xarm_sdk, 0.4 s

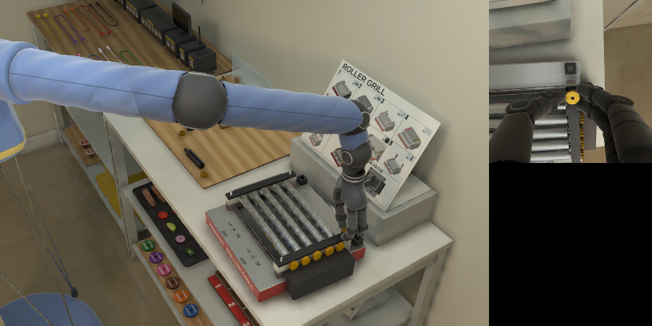R 770 -839 1019, 0 -2 -100, -31 -95 2, 18, tips 0 -20 177, 15 19 178, -15 21 178. Base. Camera -150 -1535 2160, 48 61 -63, 78 -62 0
arm.set_servo_cartesian([769.8, -838.9, 1018.7, 178.6, -0.3, -17.8])
arm.set_gripper_position(99)
arm.move_thumb(0.0, -20.1, 176.6)
arm.move_index(15.2, 19.3, 178.1)
arm.move_middle(-15.2, 20.8, 178.3)
base.move(0.0, 0.0, 0.0)

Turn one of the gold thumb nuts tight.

arm.set_servo_cartesian([771.1, -840.5, 1017.8, 178.6, -0.1, -58.2])
arm.set_gripper_position(0)
arm.move_thumb(0.0, -4.9, 169.9)
arm.move_index(15.2, 6.8, 173.3)
arm.move_middle(-15.2, 4.1, 172.9)
